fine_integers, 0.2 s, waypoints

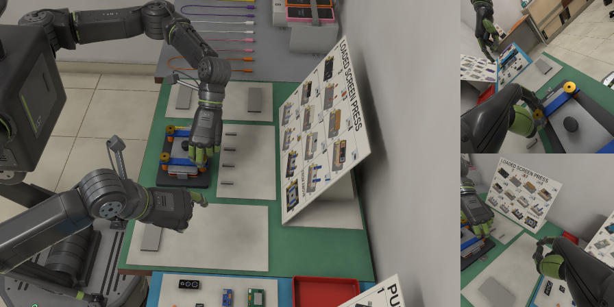R 467 -298 154, -6 32 -95, 98 19 0, 0, tips 32 78 94, 29 110 121, 5 40 64, -10 37 59, -22 37 54. L 491 -49 57, -1 -1 -100, 13 99 -1, 14, tips 18 -32 124, 25 -58 125, 6 -63 125, -10 -43 56, -22 -42 51. Base. Camera 607 -860 934, -3 69 -73, 100 6 1
46688,-29765,15361,-18220,-22177,-3089,0,3230,7766,9412,2873,10997,12120,548,4018,6411,-999,3737,5906,-2200,3744,5443,49110,-4929,5743,-2112,-31229,205,1363,1766,-3170,12384,2451,-5755,12470,578,-6310,12493,-1018,-4283,5583,-2183,-4188,5114,0,0,0

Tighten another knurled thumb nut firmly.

46691,-29786,15355,-18217,-22174,-3094,0,3309,7793,9432,2877,10922,12126,549,4020,6428,-1007,3731,5903,-2182,3747,5435,49150,-4992,5727,-2191,-31221,164,46,1533,-3971,12133,2394,-5481,12390,576,-5926,12346,-1023,-4281,5566,-2115,-4105,5184,7,4,0
